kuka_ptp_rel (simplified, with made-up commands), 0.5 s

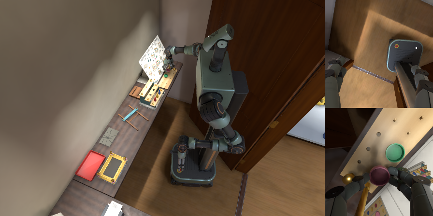R joints -6 53 58 60 -66 -49, 319 -651 57, 0 -1 -100, 93 38 0, 34, tips 0 -26 145, 12 25 147, -12 26 147. L joints -43 8 126 1 -83 97, 186 281 73, 0 9 -100, 3 -100 -9, 126, tips 0 75 145, 12 -74 147, -12 -74 147. Torso joints 929. Base. Camera 292 873 1513, 3 -59 -81, -100 -7 1

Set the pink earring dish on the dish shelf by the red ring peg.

R: PTP_REL {A1 -15.96, A2 6.87, A3 28.54, A4 0.54, A5 0.09, A6 13.93}
R: GRIP(19.6)
R: SET_middle({middle_x 0.0, middle_y -0.3, middle_z -0.9})
L: PTP_REL {A1 0.03, A2 -0.08, A3 0.01, A4 -0.06, A5 -0.05, A6 -0.05}
